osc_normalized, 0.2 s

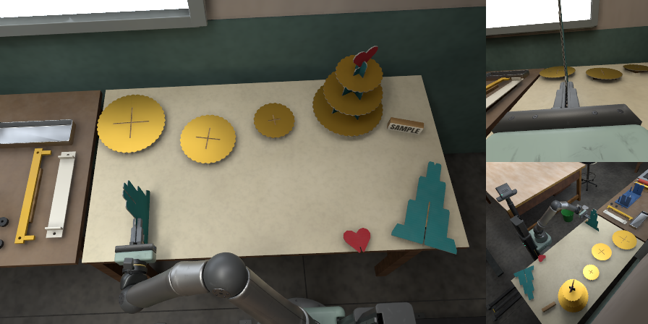R 526 -350 117, 2 -100 -1, -100 -2 2, 2. Base. Camera 183 52 1314, 1 -44 -90, -100 4 -3

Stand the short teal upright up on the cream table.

[0.007, -0.002, 0.000, 0.000, 0.000, 0.000, 1.00, 0.000, 0.000, 0.000]
